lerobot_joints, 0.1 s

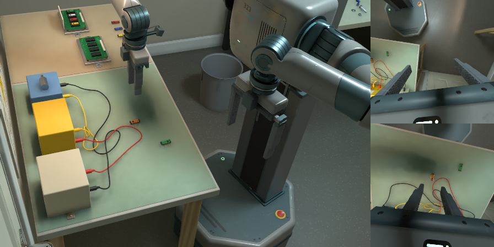R joints 106 45 -113 132 -89 74 -81, 452 -203 980, 0 0 -100, 25 97 0, 50. L joints 118 60 -94 129 -67 97 -110, 433 292 1157, 0 0 -100, 0 100 0, 128. Torso joints 739. Base. Camera 1122 790 1990, -49 -52 -70, -79 61 9
{"right_j1.pos": 106.0, "right_j2.pos": 45.3, "right_j3.pos": -112.8, "right_j4.pos": 132.0, "right_j5.pos": -89.3, "right_j6.pos": 74.2, "right_j7.pos": -81.1, "right_grip.pos": 39, "left_j1.pos": 117.7, "left_j2.pos": 60.1, "left_j3.pos": -94.1, "left_j4.pos": 129.0, "left_j5.pos": -66.7, "left_j6.pos": 96.6, "left_j7.pos": -110.2, "left_grip.pos": 100, "t1.pos": 739.5, "forward.pos": 0.0, "left.pos": 0.0, "turn_left.pos": 0.0}

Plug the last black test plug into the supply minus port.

{"done": true}
